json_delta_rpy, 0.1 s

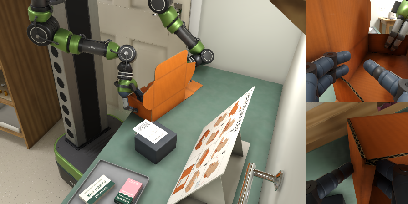R 401 -84 37, 34 19 -92, -5 98 18, 5, tips 0 -12 142, 12 10 145, -12 10 144. L 441 131 83, 36 -93 -5, -92 -35 -16, 19, tips 0 18 145, 12 -17 146, -12 -19 147. Base. Camera 1133 -834 908, -51 59 -62, 75 67 2

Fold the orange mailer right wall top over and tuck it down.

{"right": {"grip": 0.00, "thumb": {"thumb_x": 0.0, "thumb_y": 1.0, "thumb_z": -0.5}, "index": {"index_x": 0.0, "index_y": -1.3, "index_z": -0.4}, "middle": {"middle_x": 0.0, "middle_y": -1.2, "middle_z": -0.5}}, "left": {"position": {"x": 0.0, "y": 0.2, "z": 2.2}, "rotation": {"roll": -0.4, "pitch": -0.1, "yaw": 0.0}}}
